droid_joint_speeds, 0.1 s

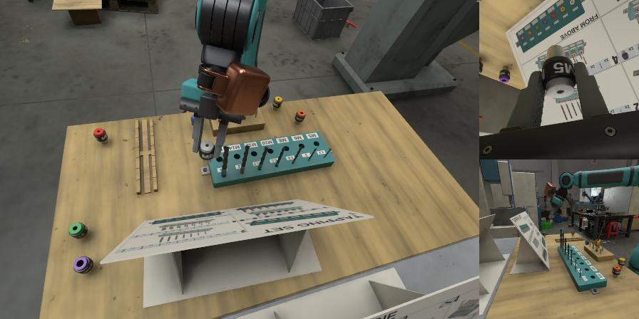R joints 37 -15 106 -2 62 4, 488 -329 240, 34 -30 -89, 65 76 -1, 31. Camera 751 -438 627, -46 33 -83, 45 89 11

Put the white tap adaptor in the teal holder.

[-0.51, -0.22, 0.23, -0.25, 0.04, 0.57, 1.00]
